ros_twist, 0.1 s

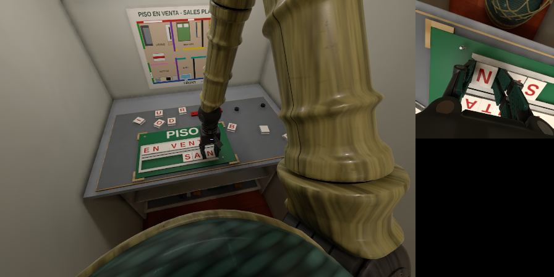R 536 -237 42, -1 -1 -100, 23 97 -1, 51. Head -25 48. Camera 122 -34 648, 61 -28 -74, -42 -91 0

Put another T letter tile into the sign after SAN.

twist: {linear: {x: -0.004, y: -0.015, z: 0.080}, angular: {x: 0.00, y: 0.00, z: 0.00}}
gripper: {position: 0.051}
head: {pan: 0.00, tilt: 0.00}
